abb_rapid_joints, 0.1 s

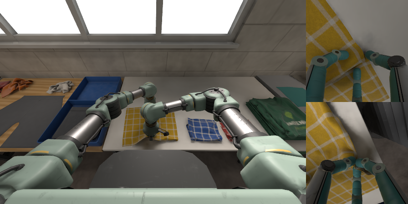R joints 74 12 -103 108 102 -95 6, 359 11 889, -7 0 -100, -52 86 4, 3, tips 0 -11 146, 2 3 146, -12 7 146. L joints 67 1 -87 45 87 -82 -108, 626 22 837, 16 0 -99, 99 1 16, 40, tips 0 28 147, 24 -14 147, -25 -14 146. Torso joints 469. Base. Head 0 49. Camera 105 0 1502, 66 0 -75, 0 -100 0
T_ROB_R: MoveAbsJ [73.6,11.8,-103.0,107.7,101.5,-94.7,6.3], vmax, fine, tool0;
T_ROB_R: g_MoveTo 3.1;
T_ROB_R: Set_thumb [0.0,-11.4,145.7];
T_ROB_R: Set_index [2.1,2.9,146.2];
T_ROB_R: Set_middle [-11.8,6.8,145.9];
T_ROB_L: MoveAbsJ [66.8,0.9,-86.7,44.9,87.5,-82.3,-107.9], vmax, fine, tool0;
T_ROB_L: g_MoveTo 39.8;
T_ROB_L: Set_thumb [0.0,27.9,146.8];
T_ROB_L: Set_index [24.1,-13.6,146.6];
T_ROB_L: Set_middle [-24.6,-13.9,146.3];
Set_torso [469.0];
Set_base [0.0,0.0,0.0];
Set_head [0.0,48.6];

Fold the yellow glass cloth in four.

T_ROB_R: g_MoveTo 21.4;
T_ROB_R: Set_thumb [0.0,10.1,132.2];
T_ROB_R: Set_index [-24.2,-14.1,121.7];
T_ROB_R: Set_middle [15.4,-9.4,125.3];
T_ROB_L: MoveAbsJ [66.6,1.2,-86.9,45.7,87.2,-82.3,-107.3], vmax, fine, tool0;
T_ROB_L: g_MoveTo 30.9;
T_ROB_L: Set_thumb [0.0,22.8,146.8];
T_ROB_L: Set_index [20.2,-12.3,146.7];
T_ROB_L: Set_middle [-20.5,-11.9,146.3];
Set_base [0.0,0.1,0.0];
